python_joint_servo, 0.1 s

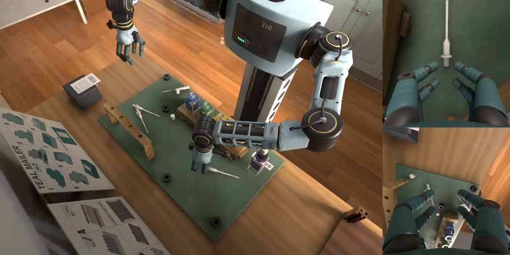R joints 80 81 -70 114 -87 100 18, 409 -363 1025, 0 0 -100, -97 -26 0, 42, tips 18 -29 131, 19 29 131, -19 30 131, -19 -30 130. L joints 81 31 -100 90 -98 76 89, 486 113 849, -1 0 -100, 88 48 0, 26, tips 18 21 131, 19 -21 131, -19 -21 131, -19 21 131. Torso joints 708. Base. Camera 793 360 1659, -40 -40 -83, -71 70 1
right.servo_j([1.388, 1.414, -1.214, 1.992, -1.522, 1.740, 0.317])
right.gripper.move(0.042)
right.move_thumb(0.018, -0.029, 0.131)
right.move_index(0.019, 0.029, 0.131)
right.move_middle(-0.019, 0.030, 0.131)
right.move_ring(-0.019, -0.030, 0.130)
left.servo_j([1.407, 0.544, -1.741, 1.563, -1.710, 1.318, 1.545])
left.gripper.move(0.026)
left.move_thumb(0.018, 0.021, 0.131)
left.move_index(0.019, -0.021, 0.131)
left.move_middle(-0.019, -0.021, 0.131)
left.move_ring(-0.019, 0.021, 0.131)
torso.move(0.708)
base.move(0.000, 0.000, 0.000)

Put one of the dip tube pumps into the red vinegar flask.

right.servo_j([1.392, 1.413, -1.211, 1.991, -1.519, 1.747, 0.317])
right.move_thumb(0.019, -0.030, 0.131)
left.servo_j([1.392, 0.528, -1.773, 1.537, -1.722, 1.275, 1.542])
torso.move(0.705)
